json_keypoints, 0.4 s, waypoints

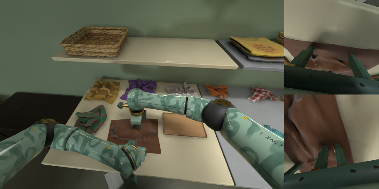R 441 63 853, 0 0 -100, 100 1 0, 19. L 320 65 836, 46 0 -89, 0 100 0, 90. Base. Head 6 46. Camera 135 8 1406, 69 7 -72, 10 -100 0
{"right": {"points": [441.4, 63.0, 972.8, 422.0, 62.5, 852.8, 460.6, 63.1, 852.8]}, "left": {"points": [264.1, 65.2, 942.6, 319.3, 120.2, 836.1, 319.8, 10.4, 836.3]}, "base": [0.0, 0.0, 0.000], "head": [0.098, 0.800]}

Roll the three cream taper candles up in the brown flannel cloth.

{"right": {"points": [462.1, 62.5, 970.3, 442.7, 62.0, 850.3, 481.4, 62.5, 850.3]}, "left": {"points": [265.1, 65.3, 939.6, 319.7, 120.3, 832.8, 320.3, 10.5, 833.0]}}
